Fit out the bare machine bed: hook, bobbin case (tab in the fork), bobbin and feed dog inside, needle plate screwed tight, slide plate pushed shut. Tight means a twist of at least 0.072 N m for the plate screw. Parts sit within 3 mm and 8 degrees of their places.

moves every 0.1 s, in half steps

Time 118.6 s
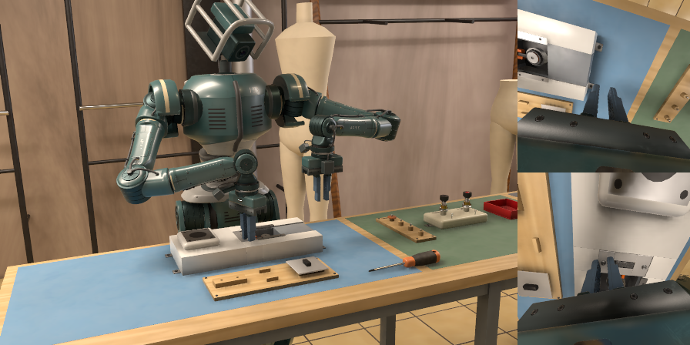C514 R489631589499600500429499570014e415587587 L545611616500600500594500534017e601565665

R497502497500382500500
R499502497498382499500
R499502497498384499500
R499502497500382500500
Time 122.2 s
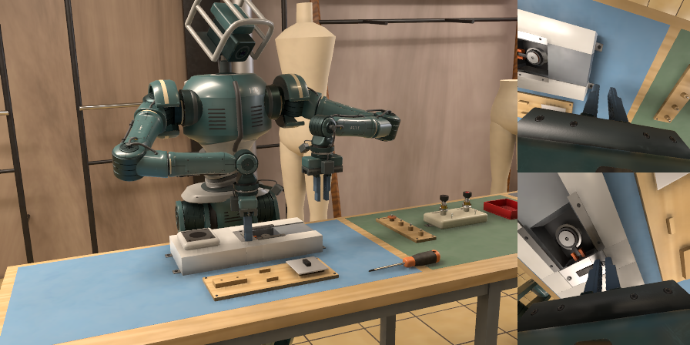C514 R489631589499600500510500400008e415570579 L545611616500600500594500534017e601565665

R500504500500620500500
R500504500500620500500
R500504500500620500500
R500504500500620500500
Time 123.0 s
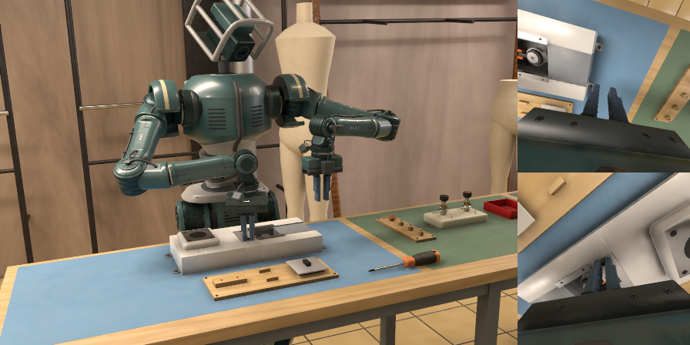C514 R489631589499600500401499512008e415582584 L545611616500600500594500534017e601565665

R500504500500620500500
R500504500500620500500
R498504499500620500500
R499504497500614500500
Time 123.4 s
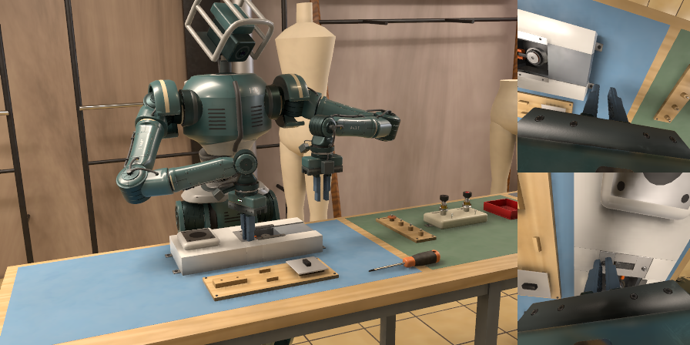C514 R489631589499600500443499582008e415588588 L545611616500600500594500534017e601565665

R500504500500574500500
R500504500498532499500
hold
hold
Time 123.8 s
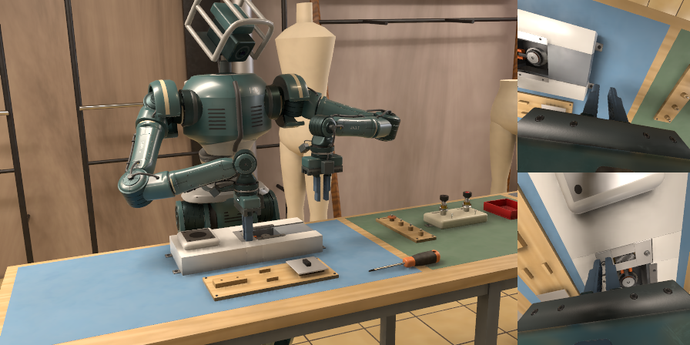C514 R489631589499600500472500596008e416591590 L545611616500600500594500534017e601565665

R500504500500502500510
R500504500500502500508
hold
hold
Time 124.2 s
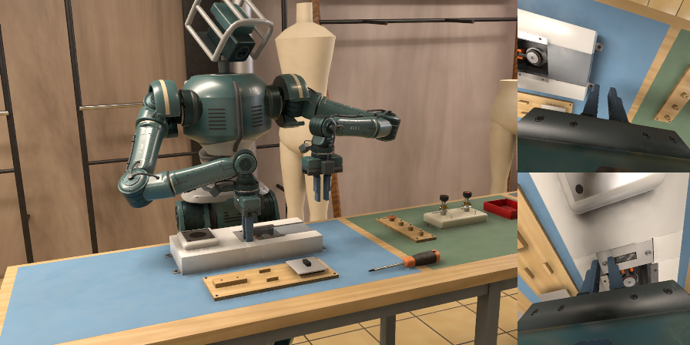C514 R489631589499600499472500596015e416591590 L545611616500600500594500534017e601565665

R499504502
R499498502
R499486502
R499464502
R502446501
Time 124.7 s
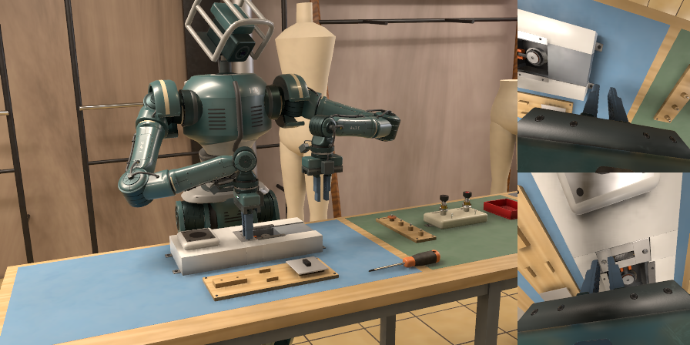C514 R489627589499600500473500596016e416590589 L545611616500600500594500534017e601565665

R502448501
R500460500
R498474499
R500486500
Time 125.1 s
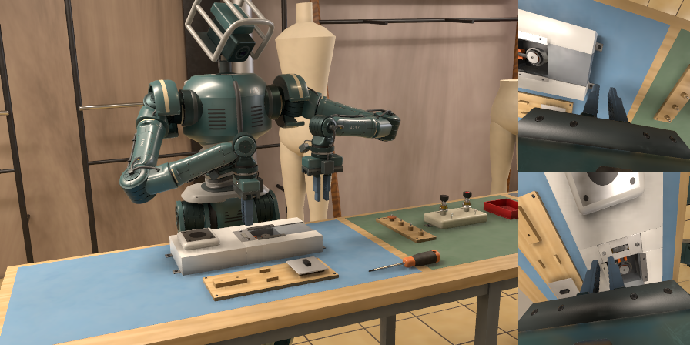C514 R489618589499600500473500596016e418587587 L545611616500600500594500534017e601565665

hold
hold
R500500500
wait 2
B499503495
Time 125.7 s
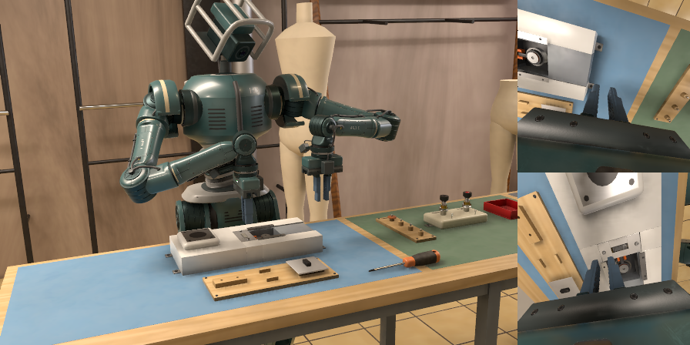C514 R489618589499600500473500596016e418587587 L545611616500600500594500534017e601565665

B496508486
B494515475
B492521466
B490526457
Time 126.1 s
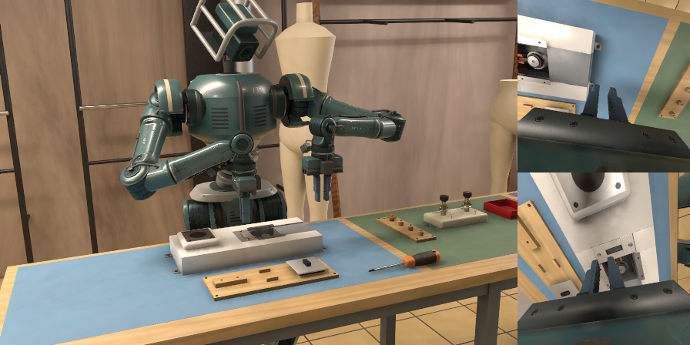C514 R487618593499600500481500598016e417587594 L545611615500600500596500527017e604565661

R500500500 B488530450
B487534445
B486536441
B486537438
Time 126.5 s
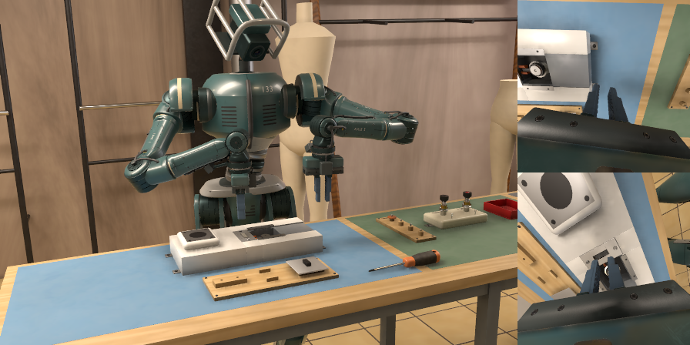C514 R485618600499600500495500600016e415587613 L545611614500600500599500513017e611565650

B486537438
B486537440
B487535443
B488532448
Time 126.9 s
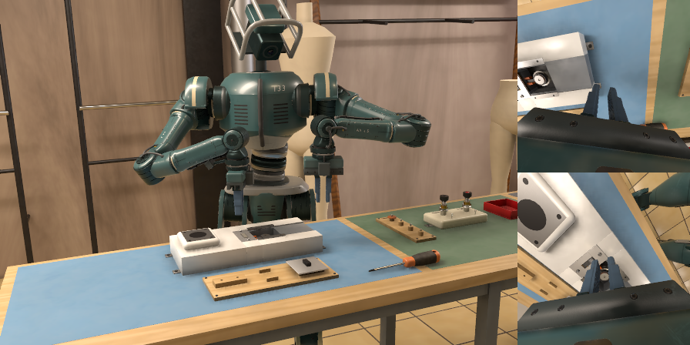C514 R483618610499600500514500599016e417587635 L545611612500600500600500493017e616565636

B490527455
B491522463
B493516472
B495511481
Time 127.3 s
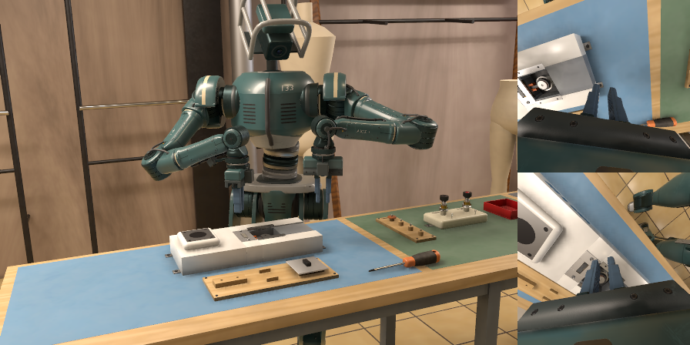C514 R483618616499600500524500597016e420587648 L545611611500600500599500483017e618565627

hold
hold
hold
hold
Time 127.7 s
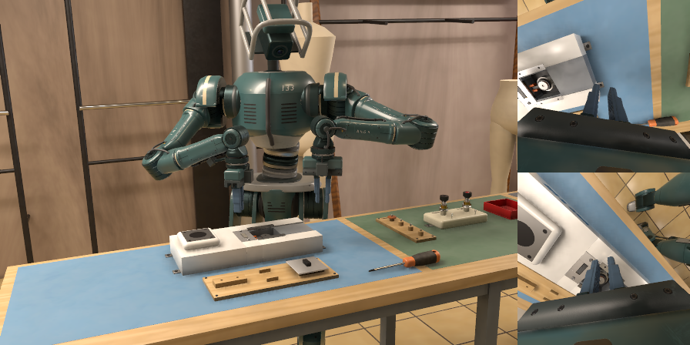C514 R482618616499600500525500597016e420587649 L544611611500600500598500482017e618565625

hold
R481498510e476488508 L512504490499488504500
R457498522e448476519 L527508478498472510536
R429496535e426476543 L545514466497454518500
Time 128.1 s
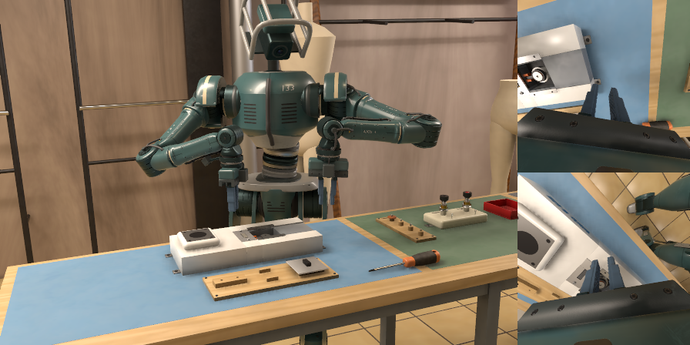C514 R477618619499600500525500597016e415584651 L548613608495600499600505495026e621564629

R410494547e416482565 L557520455500442523500
R396492555e408478585 L567522446501432526500
R389494557e407468600 L570522443504428529500
R386494558 L571522441508428531500
